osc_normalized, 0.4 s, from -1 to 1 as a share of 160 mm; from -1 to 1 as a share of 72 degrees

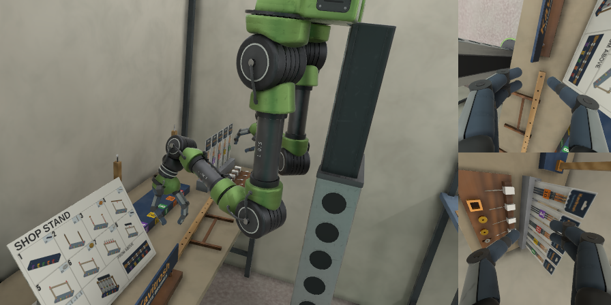R 330 -474 251, 64 -9 -76, 76 25 60, 48, tips 0 -33 145, 12 32 146, -12 32 146. L 350 144 179, -32 15 -93, 93 23 -28, 40, tips 0 29 146, 12 -28 147, -12 -28 146. Base. Camera -105 1002 794, 30 -89 -36, -93 -35 10

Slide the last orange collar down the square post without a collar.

[-0.179, -0.072, -0.617, -0.106, 0.257, -0.121, 0.24, 0.000, 0.000, 0.000, 0.000, 0.000, 0.000, 0.000, 0.000, 0.000, 0.000, 0.000, 0.000, 0.000, 0.000, 0.000, 0.37, 0.000, 0.000, 0.000, 0.000, 0.000, 0.000, 0.000, 0.000, 0.000, 0.000, 0.000, 0.000]
